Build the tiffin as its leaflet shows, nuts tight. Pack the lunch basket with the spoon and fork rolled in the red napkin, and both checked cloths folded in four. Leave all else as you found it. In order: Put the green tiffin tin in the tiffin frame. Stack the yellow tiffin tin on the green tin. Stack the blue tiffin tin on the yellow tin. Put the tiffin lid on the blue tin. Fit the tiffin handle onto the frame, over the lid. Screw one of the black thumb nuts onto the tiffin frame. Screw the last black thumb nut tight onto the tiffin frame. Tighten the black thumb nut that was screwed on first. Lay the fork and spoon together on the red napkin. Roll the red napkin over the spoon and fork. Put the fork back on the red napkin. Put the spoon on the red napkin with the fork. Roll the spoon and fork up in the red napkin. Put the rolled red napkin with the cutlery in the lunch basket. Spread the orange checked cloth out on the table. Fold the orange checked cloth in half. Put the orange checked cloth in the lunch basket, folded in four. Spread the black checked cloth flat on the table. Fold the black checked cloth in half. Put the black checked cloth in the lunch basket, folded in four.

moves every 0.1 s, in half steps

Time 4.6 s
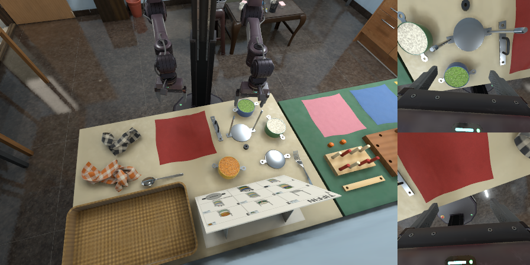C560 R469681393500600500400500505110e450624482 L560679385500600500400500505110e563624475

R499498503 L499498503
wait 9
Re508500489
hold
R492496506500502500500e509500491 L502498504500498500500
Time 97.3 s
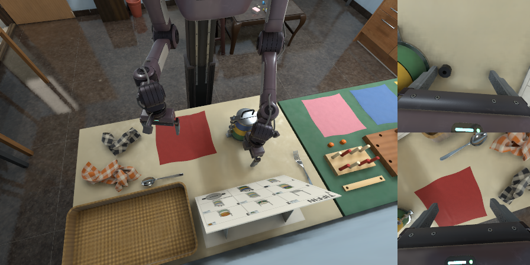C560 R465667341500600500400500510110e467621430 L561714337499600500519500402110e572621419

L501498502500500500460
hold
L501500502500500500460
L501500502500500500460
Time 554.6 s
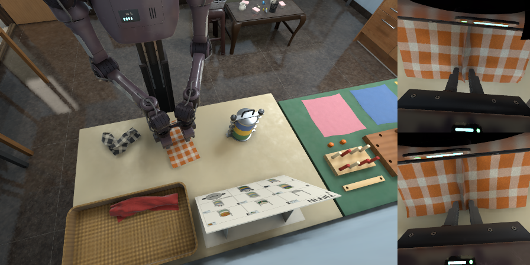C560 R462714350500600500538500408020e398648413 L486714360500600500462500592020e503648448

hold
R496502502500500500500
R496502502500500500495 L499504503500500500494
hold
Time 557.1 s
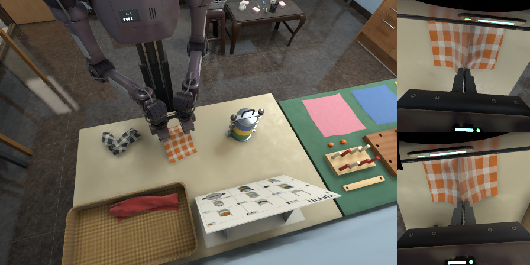C560 R461696349500600498537498407003e394648411 L486697359500600498463502593002e499648449

R495452494497502499500e493498481 L496452491497504499500
R495452494497502499500e494498483 L497452490496504497500
R494452492497504499500e494498483 L497452490496504497500
R495452494497504499500e494498483 L496452491497504499500
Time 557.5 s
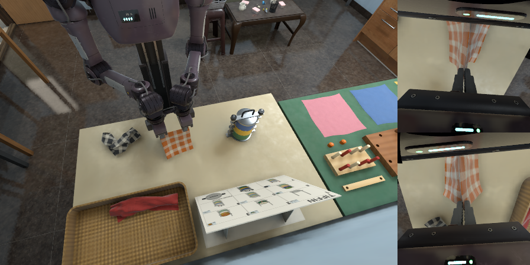C560 R460686347501600496534496406003e392648407 L485686356501600496466504594002e498648446

R495452494496504497500e496498482 L496452491497504499500
R493456490495504498500e494498483 L495456485495504498500
R490460485493506499500 L492458479492506497500
R490460480493508499500 L491460478492506497500
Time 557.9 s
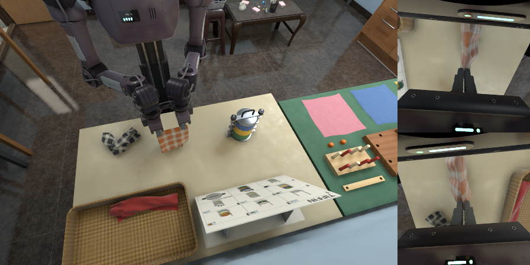C560 R458676344502600492531491405003e391647403 L484676352502600491470509595002e497648442

R490460480492508497500 L490460476492506497500
R489460483492506497500 L492460475492508497500
R489460483492506497500 L493460477493508499500
R489460483492506497500 L491460478493506499500
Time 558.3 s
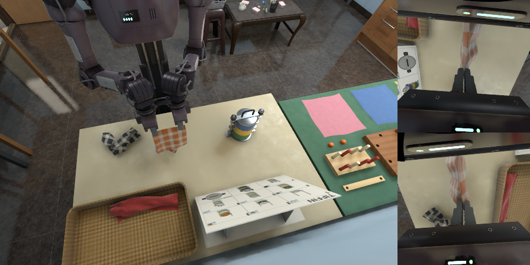C560 R456667340504599486526485404003e389646399 L482668346503599486475514596002e496648436

R490464485493506499500 L492462479492506497500
R494478492496504500500 L495476489
R497492499 L498492496
hold
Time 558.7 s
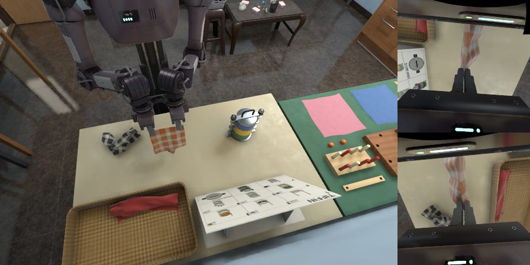C560 R455663338504599483523483404003e388646397 L481663344504599483477517596002e495648433

hold
hold
hold
hold
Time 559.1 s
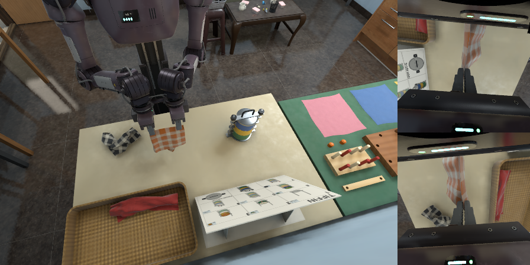C560 R455663338504599483523483404003e388646397 L481663344504598483477517596002e495648433

hold
hold
hold
R501498502 L500500504
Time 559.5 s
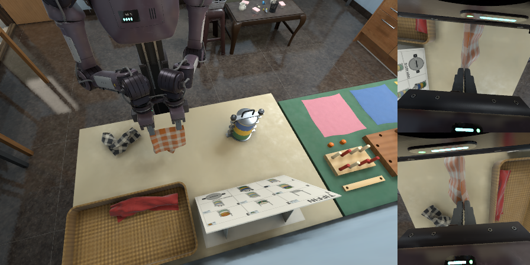C560 R455663338504599483523483404003e388646397 L481664344504599483477517596002e495648433

R503498496499490503500 L500502509499490503500
R505496493499480507500 L500504513499480507500
R507496492498476510500 L500504513498476510500
R507494492496474511500 L499504512498474510500
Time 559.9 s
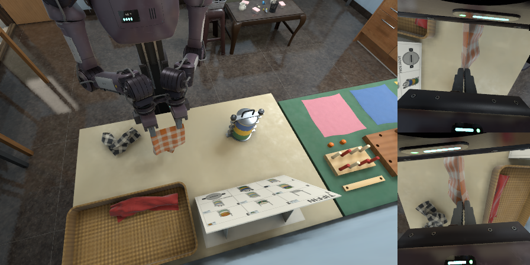C560 R456663336501599483538484409003e390645395 L481665346501598483462516591002e496648436

R507494492496474511500 L497504513496474511500
R506494490496476511500 L495504512497474513500
R506492490495476512500 L494504510495474513500
R507492492495474512500 L492504511495476512500
